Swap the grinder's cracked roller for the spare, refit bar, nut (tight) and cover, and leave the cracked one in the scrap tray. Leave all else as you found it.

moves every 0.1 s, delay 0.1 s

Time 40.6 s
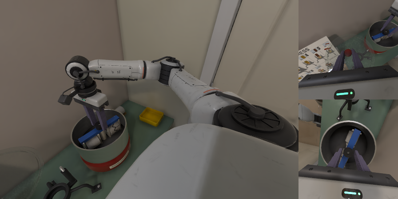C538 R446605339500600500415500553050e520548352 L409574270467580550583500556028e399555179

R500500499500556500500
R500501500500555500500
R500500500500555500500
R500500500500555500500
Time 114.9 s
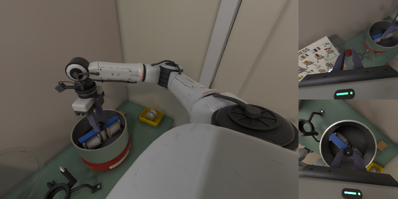C538 R447607338501600501522499598037e519551351 L409574270467580550583500556028e398555179

R498500501500555501500e499499500
R498500501500555501500
R498500501500556501500
R498500501500552501500
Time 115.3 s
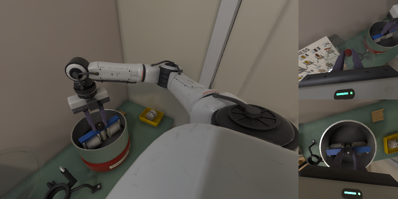C538 R447607338501600500587499549037e519551351 L409574270467580550583500556028e398555179

R499500501500544501500
R499500501501536501500
R499500501501529500500
R499500501500523500500
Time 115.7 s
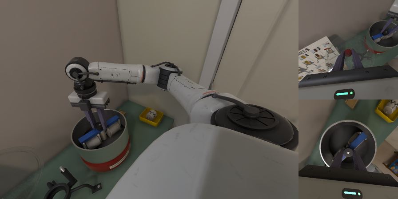C538 R447607338501600500599499484037e519552351 L409574270467580550583500556028e399555179

R500500501500519500500
R500500501500517500500
R500500501501516500500
R500500501501514500500
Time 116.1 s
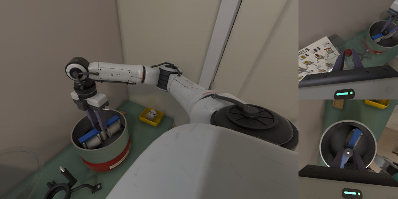C538 R446607338501600499591499458037e519553351 L409574270467580550583500556028e399555179

R500500501500513500500
R500500501500512500500
hold
hold
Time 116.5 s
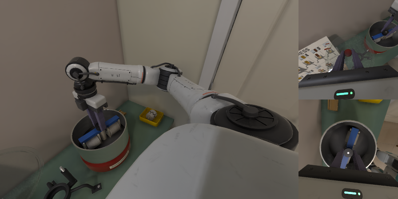C538 R446607338500600500584500446038e519553351 L409574270467580550583500556028e399555179

R500500501500505500521
hold
hold
hold
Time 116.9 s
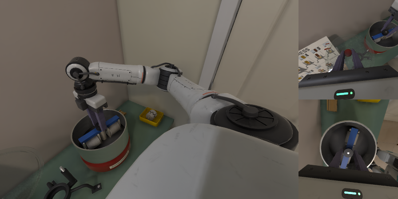C538 R446607339500600500583500444055e519553351 L409574270467580550583500556028e399555179

R500498499
R500489499
R502480502
R513476514503500502500
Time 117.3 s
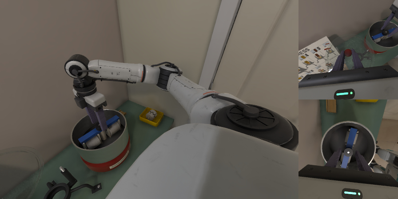C538 R446603339500600500582500442059e519553351 L409574270467580550583500556028e399555179

R524477527507500503500
R531482536510500504500
R533486540512500506500 L501500502
R534489541514500507500 L505501509500501500500
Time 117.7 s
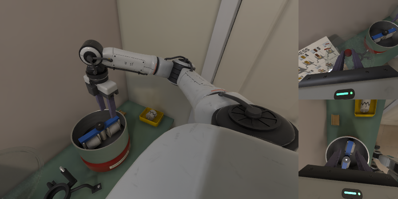C538 R457595351494599511581511443059e530548353 L409574270467580550583500556028e399555179

R535489541515500507500 L511502519499503500500
R535488542515500507500 L517503532499505500500
R534488541514500506500 L522503541500508500500
R531489537512500505500 L525504545500510500500
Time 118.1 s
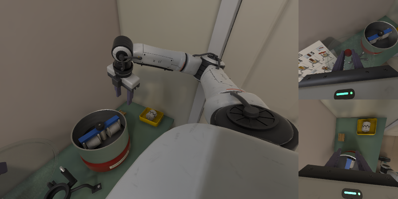C538 R472589369484593533579532448059e553545352 L414575281470581550586500551028e400555187

R527490531509500504500 L526505547500512500500
R521493523506500503500 L526505547500513500500
R514496516504500502500 L526505547500514500500
R507498508 L526504548501514500500
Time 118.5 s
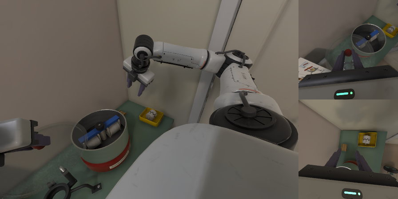C538 R483586382478587544577543452059e570541346 L425577301480582554594500534028e404554203

L526504548502513500500
L526504547502513500500
L526505547502513500500
L526505547502511500500
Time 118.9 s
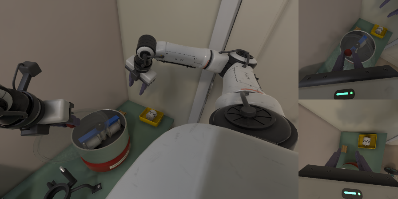C538 R484585383478587545577544453059e572540345 L437580322491581557599500515028e412552218

L524507545502509500500
L518518533502506500500
L510529519501503500500
L504529508
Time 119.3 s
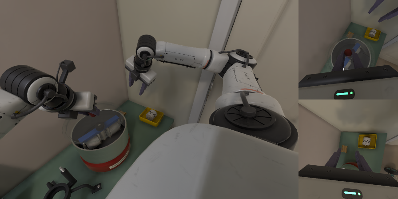C538 R484585383478587545577544453059e572540345 L446586338498581559600500503028e423552229

L501522502
L500515500
L500511500
L500510499
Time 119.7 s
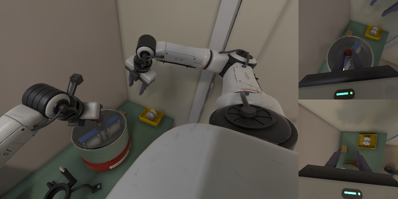C538 R484585383478587545577544453059e572540345 L446595340498580560600500503028e425557230

L500509499
L500505500
hold
hold
L500502500500500500528
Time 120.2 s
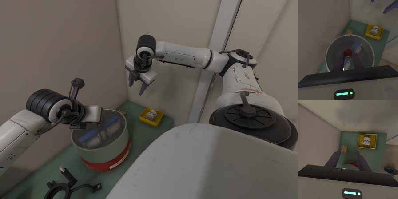C538 R484585383478587545577544453059e572540345 L446598340498580560600500503028e425558230

hold
hold
hold
hold
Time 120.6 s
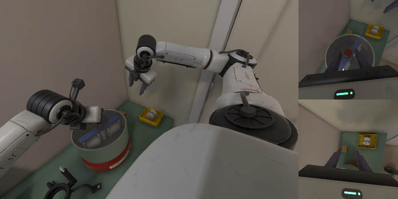C538 R484585383478587545577544453059e572540345 L446598340498580560600500503056e425559229

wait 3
L499498499
L499489497
L500479492
L501469484e491492494
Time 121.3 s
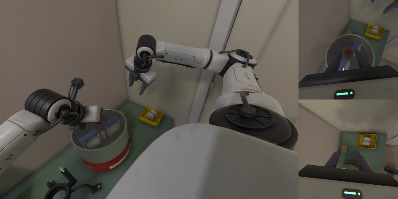C538 R484585383478587545577544453059e572540345 L446596339498580560600500503056e424558229

L501462476e488489492
L500462473e485487488
L500468473
L501476479
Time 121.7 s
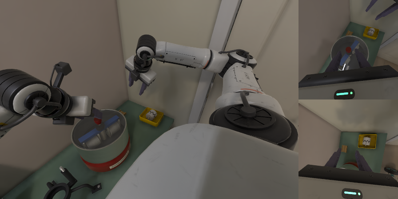C538 R484585383478587545577544453059e572540345 L446581330498580560600500503056e419553225

L501484486
R500500501 L501492493
hold
hold
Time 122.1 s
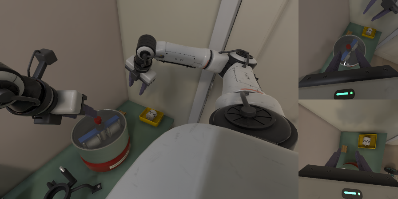C538 R484585383478587545577544453059e572540345 L447573323498580560600500503056e416550222

hold
hold
hold
hold
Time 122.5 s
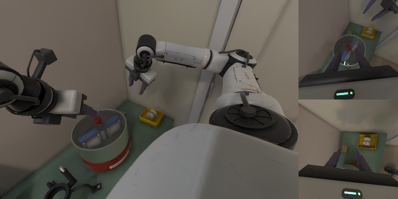C538 R484585383478587545577544453059e572540345 L447573323498580560600500503056e416550222

hold
hold
hold
hold
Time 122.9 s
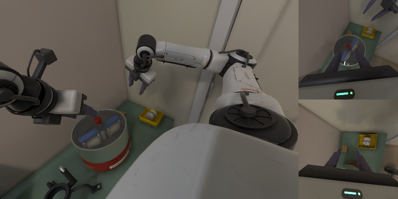C538 R484585383478587545577544453059e572540345 L447573323498580560600500503056e416550222

done
